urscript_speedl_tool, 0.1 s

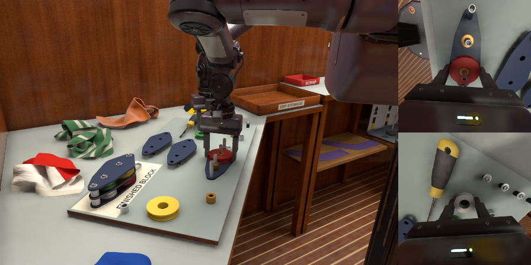R 31 387 1029, 0 100 0, 97 0 24, 47. L 63 381 784, 0 100 0, -96 0 29, 69. Base. Camera 416, 0 37 93, 100 0 0

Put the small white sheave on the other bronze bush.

speedl(in_tool([0.000, 0.000, 0.000, 0.00, 0.00, 0.00]), a=5) # right
rq_move(172) # right
speedl(in_tool([0.000, 0.000, 0.000, 0.00, 0.00, 0.00]), a=5) # left
rq_move(72) # left
set_base([0.000, 0.000, 0.00])
